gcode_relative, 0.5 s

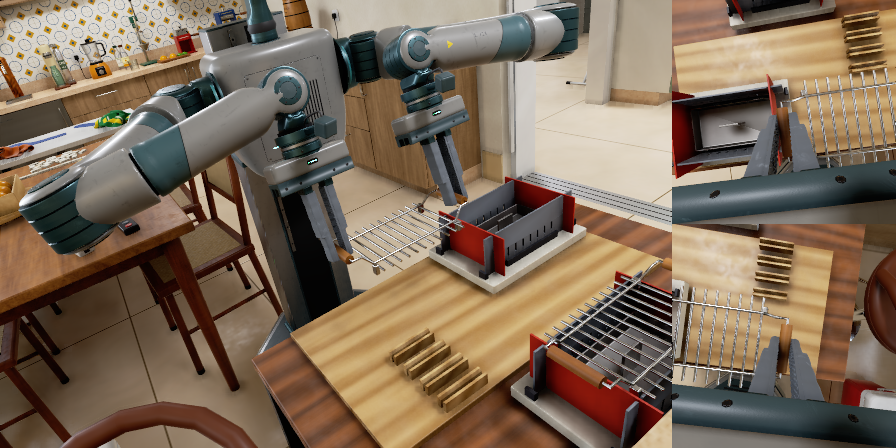R 546 -126 942, 29 1 -96, 6 -100 1, 15. L 539 118 941, 33 2 -94, 7 -100 0, 15. Camera 1137 -344 1332, -82 31 -48, 45 87 -20

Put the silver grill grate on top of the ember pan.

T1 G91 G1 X1.7 Y124.4 Z0.2 A0.0 B0.0 C0.0 S0.3
T2 G91 G1 X0.6 Y124.0 Z0.2 A0.0 B0.0 C0.0 S0.0
